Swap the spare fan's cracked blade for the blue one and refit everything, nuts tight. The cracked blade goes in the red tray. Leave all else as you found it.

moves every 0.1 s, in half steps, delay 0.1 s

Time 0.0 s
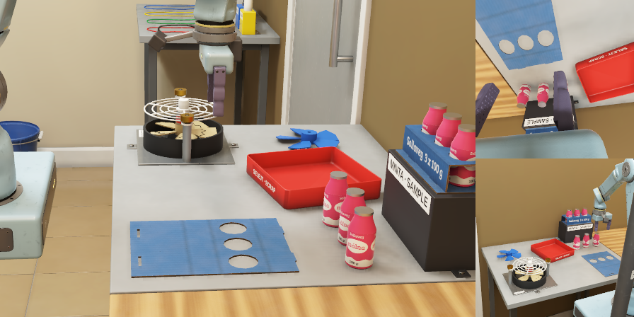C521 R490596558500600500487500599072e421502563

hold
B500505500
B500518500
B500532500
B500540500
B500537500
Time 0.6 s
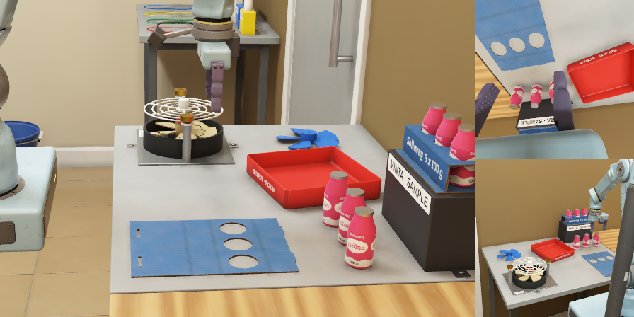C521 R488596570500600500487500599072e419502575

B500524500
hold
hold
hold
hold
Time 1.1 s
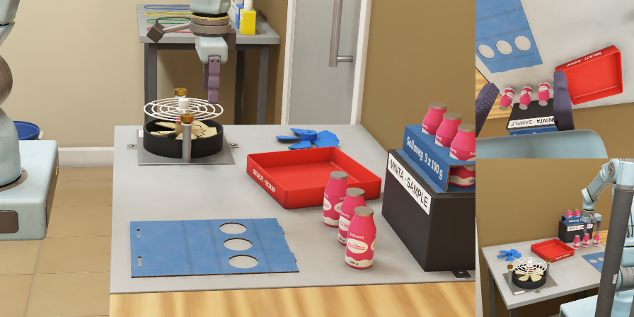C521 R488596576500600500487500599072e419502581

hold
hold
R498500523500522500464
R497500548500544500500
R497500567500560500500
R497500573499570502500
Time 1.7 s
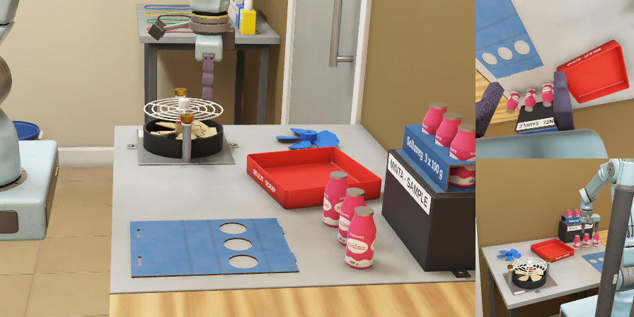C521 R487596582500600500509500600054e418501584

R494500576499576502500
R493500578500578500500
R493500578500580500500
R492502574500578500500
R492504576500580500500
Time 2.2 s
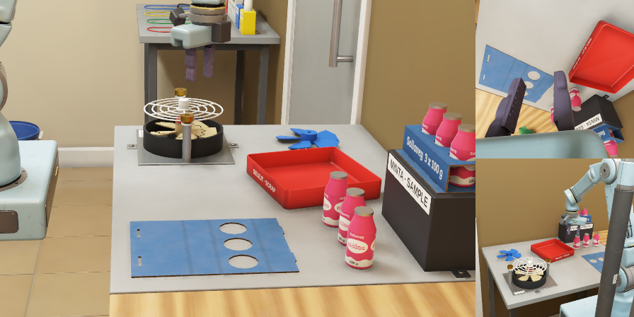C521 R486596603500600499573501569036e418502592

R488506574500582500500
R486512574500582500500
R485522571500582500500
R484530567500580500500
R483546558500582500500
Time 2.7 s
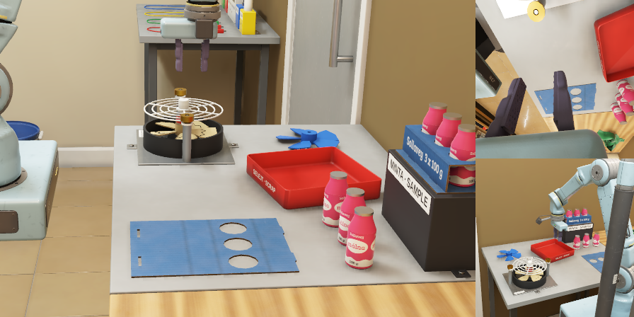C521 R483600624500600499600500499036e419504603

R484562545501582498500
R489564526501570498500
R492552510500554500500
R497532501502532501500
hold
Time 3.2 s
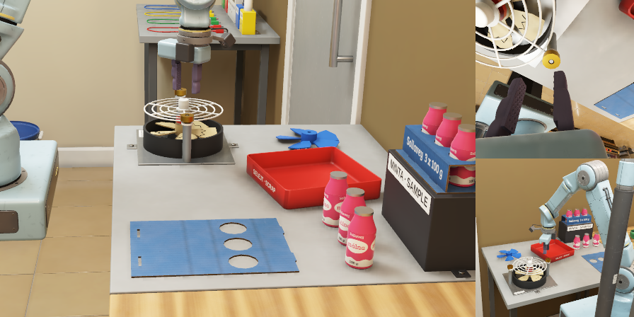C521 R480613632500600499582500442036e422508612

R499500497500502500500
hold
R500500500
hold
R503512492
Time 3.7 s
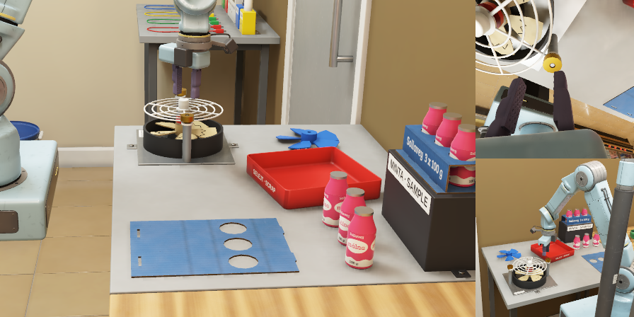C521 R480615632500600500579500438036e423508613

R505526485
R506534483501498498500
R505534487
R501530492
R499528497
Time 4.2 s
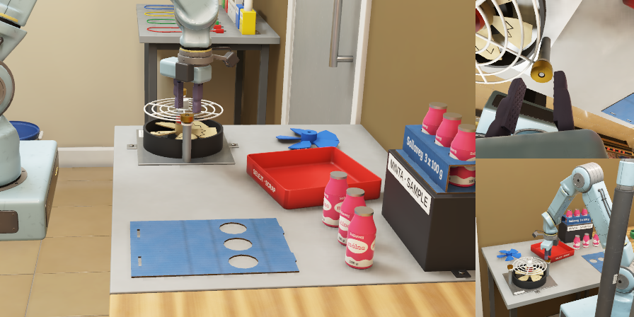C521 R481623628501600500579500439036e428511614

R497522501
R497516503
R497510503
hold
hold
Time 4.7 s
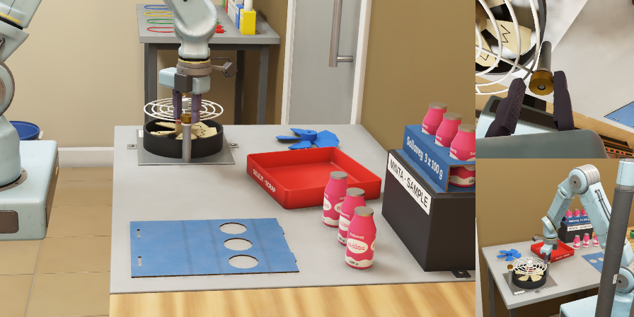C521 R480627629501600500579499439036e430513616

R500500500500500500477
hold
hold
hold
hold
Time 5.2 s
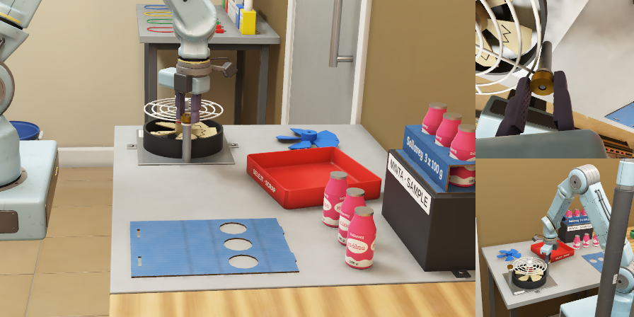C521 R480627629501600500579500439027e430513616

hold
R501500498500498500500
R503498503502462501500
R504498508501414503500
R502498511500388500500
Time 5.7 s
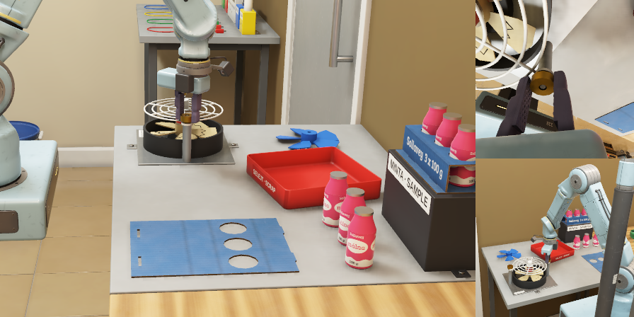C521 R480627630500600500594500466027e431513613

R500498511500384500500
R498498512500382500500
R497498509500386500500
R495498509502382501500
R493498508502382501500e517500464
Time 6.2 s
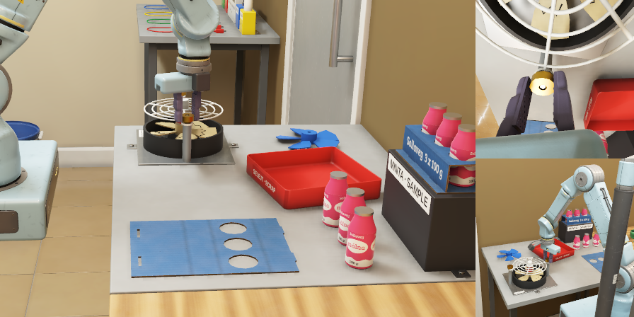C521 R479627633500600500574500568027e435513606

R492498505500386500500e517500466
R492498504501386498500
R492498499501384498500
R492498497501382498500
R493498495503382499500
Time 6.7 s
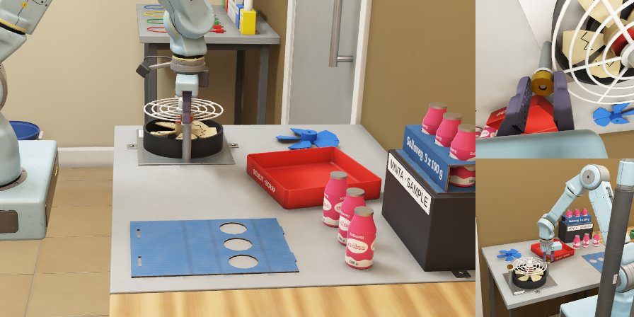C521 R476627634499600500475500597027e439513598

R494498494503384499500
R498498495503410499500
R501498496503440499500
R503498499503456499500
R503498499503460499500
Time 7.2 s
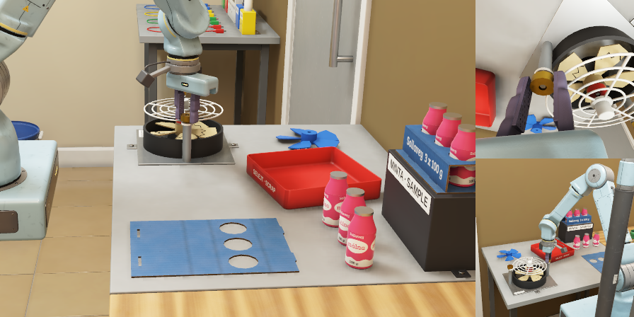C521 R474627632500600499418500558027e441513593

R503496499503460499500
R503496499503460499500
R504496495503434499500
R503496492503404499500
R505496491503390499500e521514454
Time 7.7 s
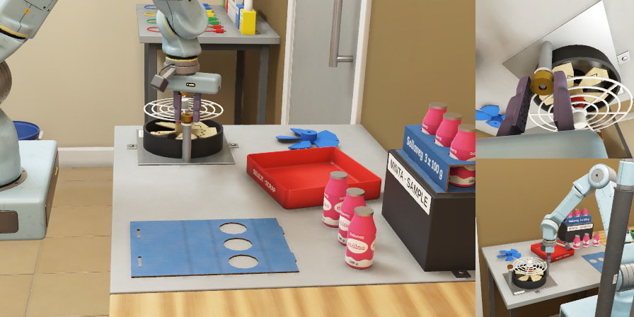C521 R473627631500600500401500511027e442514589

R507496492502388501500
R506496494503410499500
R507496498503442499500
R506496500501460498500
R506496500501464498500
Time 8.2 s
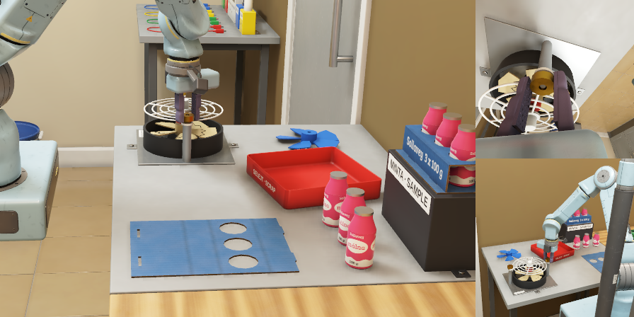C521 R474627628500600500424499435027e447517579

R506496500503464499500
R504496499503466499500
R506496500503456499500
R509496499501428498500e520518469
R511496500503412499500e524524462
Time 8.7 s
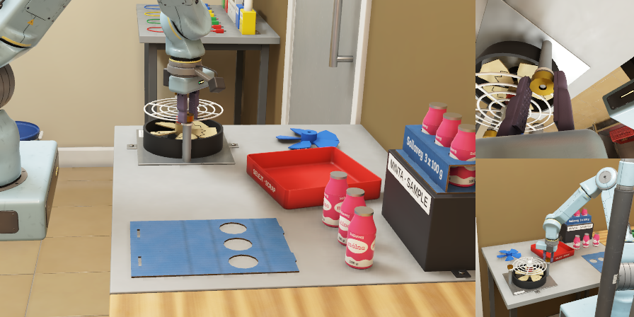C521 R476627628500600499462499408027e451520574

R508496501503442499500e515514476
hold
hold
hold
R499496497502506501510
R498496495502518501509
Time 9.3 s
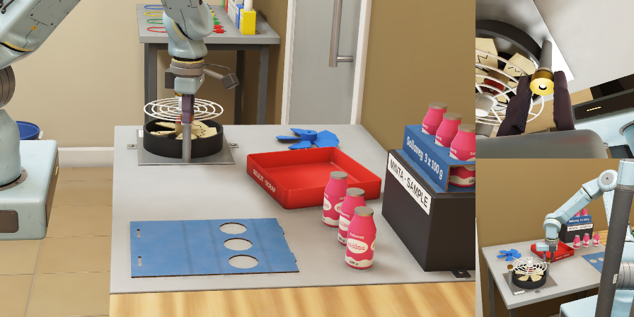C521 R477627628500600500486500401027e453522571

R491498497500552500500e471474526
R487502502500586500500e465468545
R486500510500604500500e469472544
R488500509500608500500e477480539
R491500514500610500500e477484539
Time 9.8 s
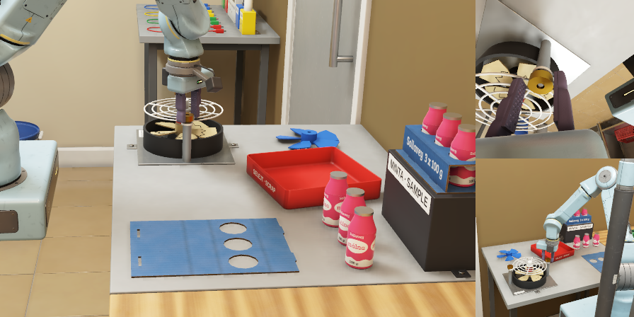C521 R474626628500600500427500431036e446516580

R492500516500608500500e479486539
R496500516499610502500
R500498517499610502500
R503500516498612499500
R505500515498614499500
